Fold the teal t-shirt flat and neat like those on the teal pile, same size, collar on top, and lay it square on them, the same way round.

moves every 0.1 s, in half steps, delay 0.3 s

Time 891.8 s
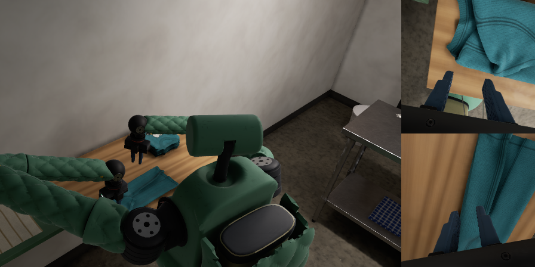C536 R462800591501600498597499476025e581757623 L447806522499600501567500574045e358700449

R452504456500470500500 L497502497502500501497
R455508453498470499500 L499504496
R456508451498468499504 L499504496
R458510451497470501500 L499504497501500503500
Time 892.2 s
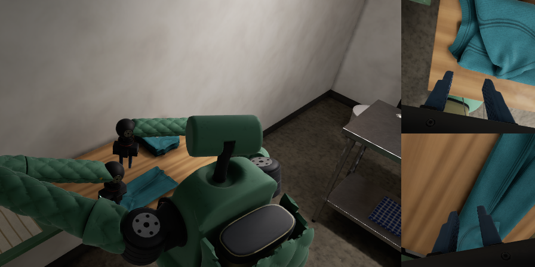C536 R449801581501600497600499502028e567757622 L446808521497600502567500574045e358701448

R460510450499470502500 L499504497
R463510449499470502500 L499502496
R463510447497470501504 L499502496
R464512445498470499500 L499504497502500501500
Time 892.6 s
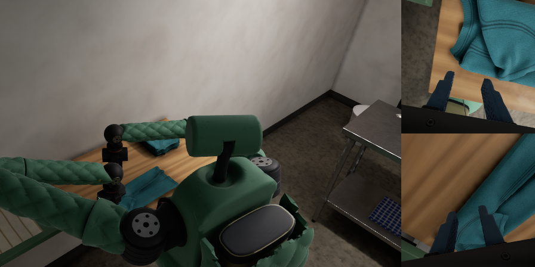C536 R439803571503600496597498524032e554758619 L445809521497600503567500574042e358702448

R464514445498470499500 L499504497
R466514446497470501500 L499504496501500503500
R469514445497470501503 L499502496
R473514450499472502500e450502478 L501502498
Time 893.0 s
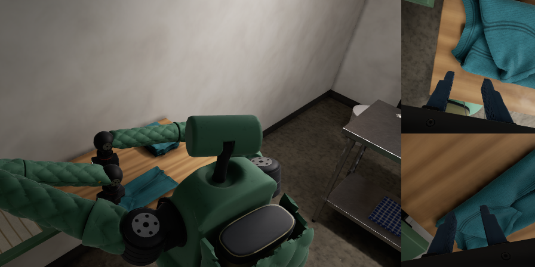C536 R431806561503600495591499542036e543760615 L444810520496600503567500574042e357703447

R474512453500474500500 L501502498
R478508459500480500500 L501502498
R485506465497484501500 L499500497
R491504478499488502500 L501500498502500501500
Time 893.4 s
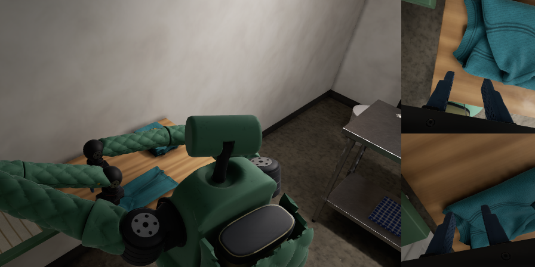C536 R424810550505600495579499561039e532761610 L443811519495600504567500574042e357703446

R496502488500492500500
R498500493
hold
hold
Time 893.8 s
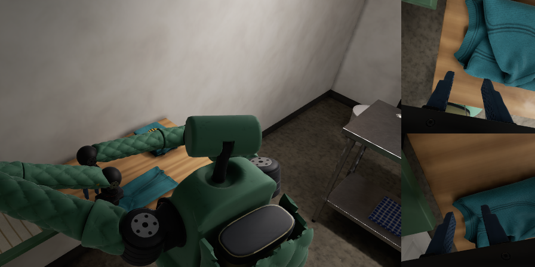C536 R419812542505600495569500572039e526761607 L443812519495600505567500574042e357704446

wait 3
R506496502 L504498501
L506498502
hold
R503496499
